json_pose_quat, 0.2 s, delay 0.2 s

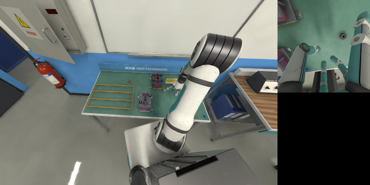R 406 -301 122, 0 1 -100, -100 -8 0, 41, tips 0 -28 147, 112 -36 130, 17 23 146, -16 23 146, -112 -36 130. Base. Camera 11 165 828, 56 -16 -82, -27 -96 0
{"arm": {"position": [0.406, -0.301, 0.122], "rotation": [0.003, -0.734, 0.679, 0.003], "gripper": 0.041, "thumb": [0.000, -0.028, 0.147], "index": [0.112, -0.036, 0.130], "middle": [0.017, 0.023, 0.146], "ring": [-0.016, 0.023, 0.146], "little": [-0.112, -0.036, 0.130]}, "base": [0.000, 0.000, 0.000]}

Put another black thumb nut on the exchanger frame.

{"arm": {"position": [0.389, -0.391, 0.086], "rotation": [-0.001, -0.741, 0.671, 0.001], "thumb": [0.000, -0.028, 0.146], "index": [0.113, -0.037, 0.129], "middle": [0.016, 0.023, 0.147], "ring": [-0.016, 0.022, 0.146], "little": [-0.113, -0.037, 0.129]}}
